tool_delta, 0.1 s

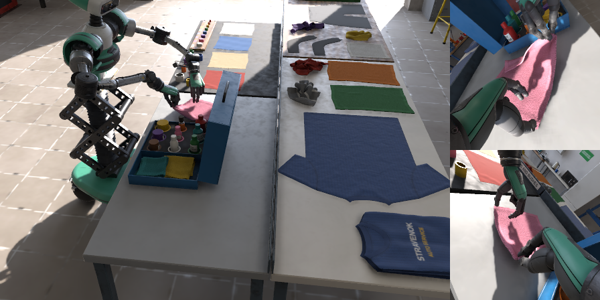R -275 1125 1985, 6 100 3, 93 -7 37, 0, tips 14 40 125, 22 51 126, 8 52 126, -10 43 56, -22 42 51. L -176 1174 2143, -6 100 -4, -32 2 95, 51, tips 15 -13 124, 24 -80 125, 7 -80 126, -10 -40 66, -21 -39 59. Base. Camera 2002, 0 58 81, 100 0 0

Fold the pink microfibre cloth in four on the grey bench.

Rt505529487i497484493m498487493r500500500l500500500 L500500508500500500501t500501499i500500500m500500499r500500500l500500500 B500500500
